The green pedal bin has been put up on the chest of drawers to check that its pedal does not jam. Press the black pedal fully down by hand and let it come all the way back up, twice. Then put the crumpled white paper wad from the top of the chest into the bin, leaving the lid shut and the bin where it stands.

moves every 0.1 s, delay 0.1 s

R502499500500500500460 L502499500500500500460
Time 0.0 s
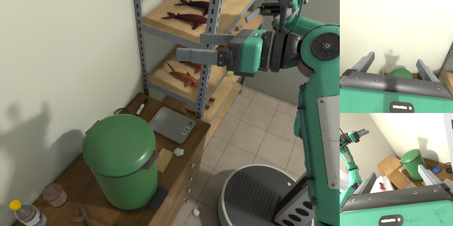C551 R580613449424513436444539574110e650671544 L512569350410520538543531585110e573614256

R498505498501500500500 L501507500500500499460
R493513494502500499500 L501519498500500496460
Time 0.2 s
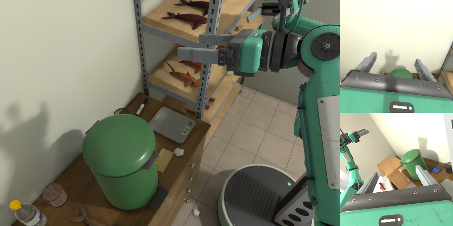C551 R580613449424513436444538574087e650671544 L512569350410520538543531585090e573614256

R487523489504500497500 L499534497499500493460
R481531486506500496500 L497546495499499491460
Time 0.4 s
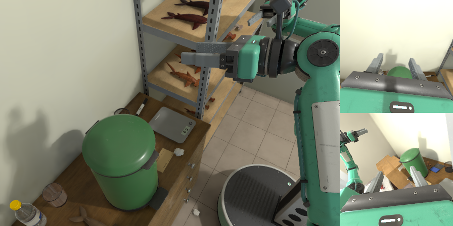C551 R578617448425515436445538574070e649672543 L512574350411523538544529585056e570617256

R477537484506500496500 L496554495499499490460
R477539483506500496500e489510493 L497556496499500490473e445572533
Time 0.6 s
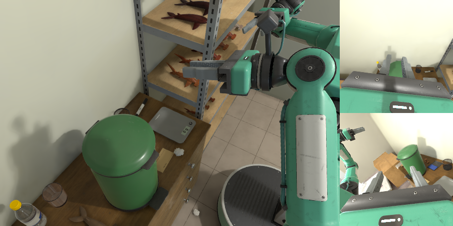C551 R573625444425521437446536576070e645674541 L511585348412530537545527585017e564627257

R477540484507500496500e483514487 L497557497498500489500e457570537
R479540484508500496500e480518484 L499558495498499488500e476564528
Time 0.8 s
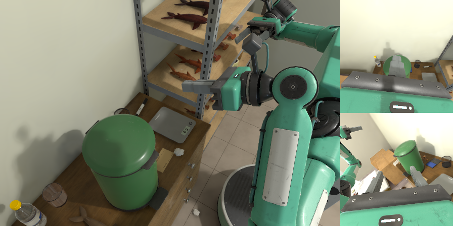C551 R568633441426526438447534578070e642677539 L510597348415536538548524585000e551643265

R479541483507500496500e480518484 L500557495498499489500e497555516
R478541483507500496500 L500559493498498489500e514548503
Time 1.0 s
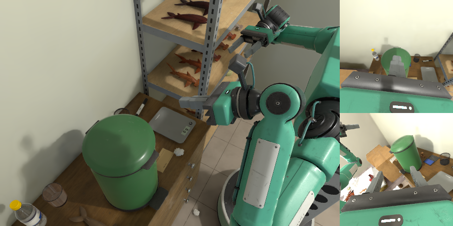C551 R562642437427531439448531579070e638681536 L509610347418544537549520585000e545657272

R479542483507500495500 L500558494498499489500e525540495
R479542484507500495500 L499557495498499489500e531536491
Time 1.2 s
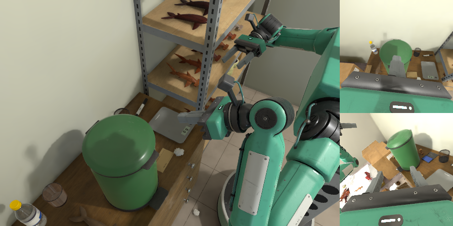C551 R557651434428537441448529581070e634684532 L509623346421550536550517585000e547668273

R478543486507500496500 L498558496499499488500e533534492
R478543486507500496500 L499558496499499488500e534531492
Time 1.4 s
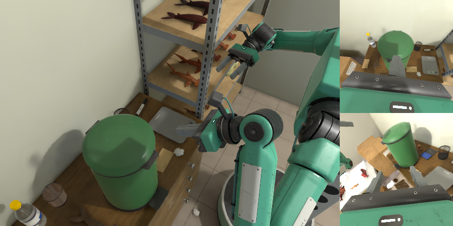C551 R553660430430542443449526582070e631687529 L508635344426557535551514585000e553677272

R479544486507499495500 L499557496498499489500e533531496
R479543486508499495500 L499557496498500489500e531532502
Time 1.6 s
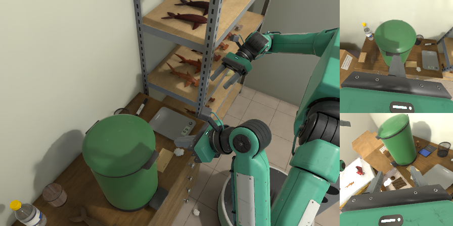C551 R547670427431547445450524583070e629690526 L507648344431564534551510585000e561684270

R480543487508500496500 L499557497499500489500e530532505
R480544487507500496500 L499558497499499489500
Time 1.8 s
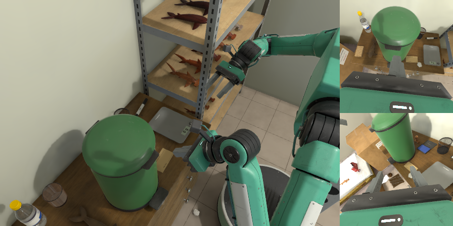C551 R543679424433553447450520584070e626692522 L506660343436569534552507585000e568691271

R481544488507500496500 L500557497499499490500
R481544489507500496500 L500556497499500491500
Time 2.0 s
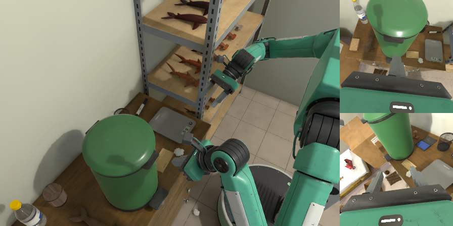C551 R538689421435557450450518585070e623694518 L506673342442574533552503586000e574697272

R482545489507500496500 L499556498499500494500
R482545489507500496500 L498555498
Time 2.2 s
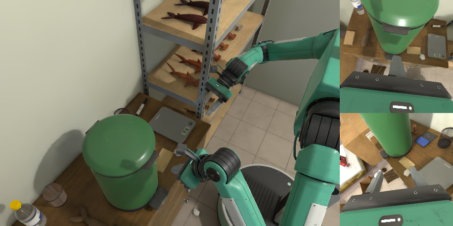C551 R534699419437562453451515586070e621696514 L505685341447578532552500586000e581703273

R483545490507500496500 L498554498
R484545491507500496500 L498554499
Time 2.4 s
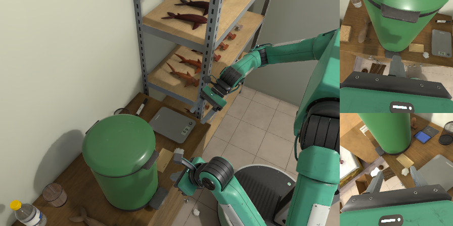C551 R530709416439566456451512586070e618699510 L504697341447579532552500586000e589707275

R485547492507500496500e488505482 L497556499
R485546493507500496500 L497555499
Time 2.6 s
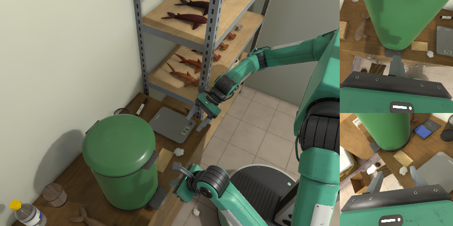C551 R526719414441570460451509587070e616700506 L504709341447579532552500586000e597711277

R486545494507500496500 L498554500
R488544495506500496500 L498553501
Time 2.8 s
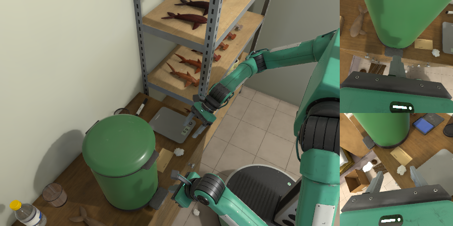C551 R522729413443574464451506587070e614701502 L502721341447579532552500586000e604714279

R491540496506500496500 L499549501
R493533498505500497500 L499541501
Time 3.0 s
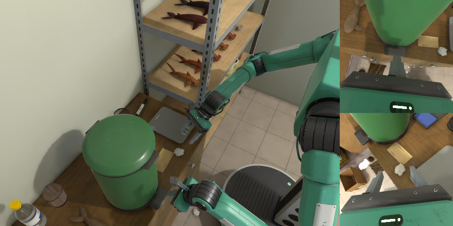C551 R520739412446577467452503587070e612703498 L502733341447579532552500586000e609717281

R495525499504500498500 L500530501
R497517500503500499500 L500520501
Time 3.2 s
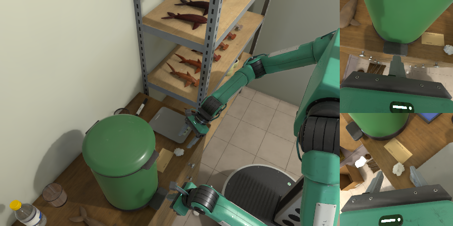C551 R518746411448580470452501587070e611704495 L501742341447579532552500586000e612718284

R499510500 L501511501
L501504500
